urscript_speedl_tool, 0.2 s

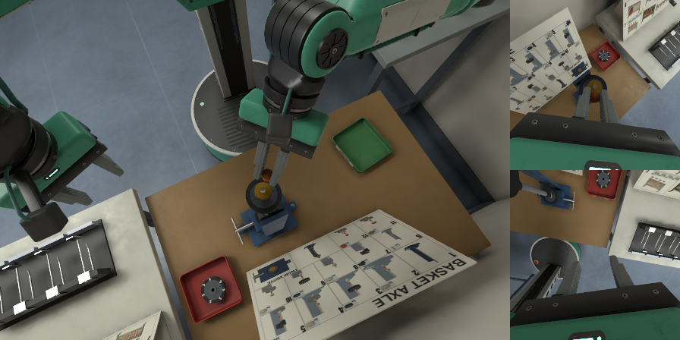R -258 376 101, -1 100 1, -69 0 -72, 50. L -8 415 122, -23 84 -50, -91 0 42, 17. Base. Camera 812, -6 95 30, 100 7 0

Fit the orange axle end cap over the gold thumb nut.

speedl(in_tool([0.000, 0.000, 0.000, 0.00, 0.00, 0.00]), a=5) # right
rq_move(138) # right
speedl(in_tool([0.029, 0.000, 0.022, 0.00, 0.00, 0.00]), a=5) # left
rq_move(235) # left
set_base([0.000, 0.000, 0.00])
